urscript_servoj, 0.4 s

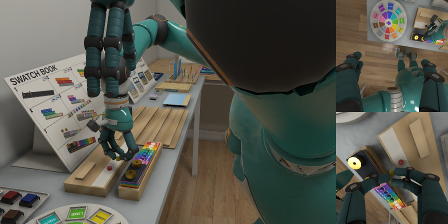R joints 141 40 -96 100 111 -74 116, 453 28 64, 1 0 -100, 85 -53 0, 3, tips 0 -12 130, 12 12 132, -12 6 129. L joints 170 85 -92 103 -47 115 -30, 375 250 345, 0 0 -100, 0 -100 0, 126, tips 0 75 145, 12 -74 147, -12 -74 147. Torso joints 338. Base. Camera 266 624 431, 9 -93 -36, -99 -10 0
servoj([2.4635, 0.7047, -1.6787, 1.7485, 1.9434, -1.2918, 2.0278]) # right
rq_move(248) # right
set_thumb([0.000, -0.012, 0.130]) # right
set_index([0.012, 0.012, 0.132]) # right
set_middle([-0.012, 0.006, 0.129]) # right
servoj([2.9649, 1.4922, -1.5994, 1.7947, -0.8210, 2.0148, -0.5274]) # left
rq_move(0) # left
set_thumb([0.000, 0.075, 0.145]) # left
set_index([0.012, -0.074, 0.147]) # left
set_middle([-0.012, -0.074, 0.147]) # left
set_torso([0.338])
set_base([0.000, 0.000, 0.0000])

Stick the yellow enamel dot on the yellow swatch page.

servoj([2.4909, 0.9674, -1.7080, 2.0977, 1.9113, -1.2540, 2.1062]) # right
rq_move(254) # right
set_thumb([0.000, -0.008, 0.128]) # right
set_index([0.012, 0.006, 0.130]) # right
servoj([2.9668, 1.4906, -1.5985, 1.7923, -0.8207, 2.0171, -0.5269]) # left
set_base([0.000, 0.000, 0.0004])
